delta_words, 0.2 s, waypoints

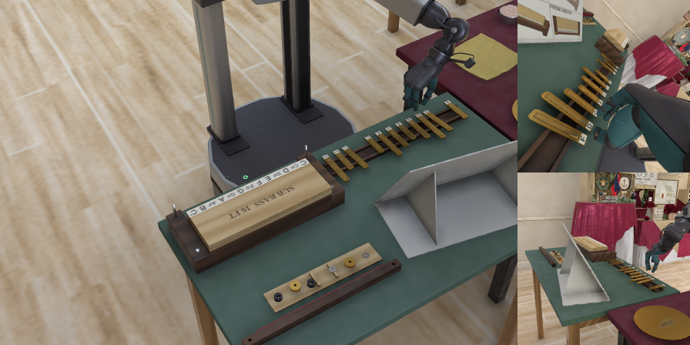R 382 1273 1512, -1 100 0, -88 -1 -48, 20, tips 15 30 122, 23 65 123, 6 65 123, -9 31 78, -18 32 71. Base. Camera 1334, -5 71 70, 100 7 0

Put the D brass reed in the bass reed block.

R right 10 down 13 near 24 tipaway 0 open 1t500499500i500500500m500501500r500500500l500500500 B500500500
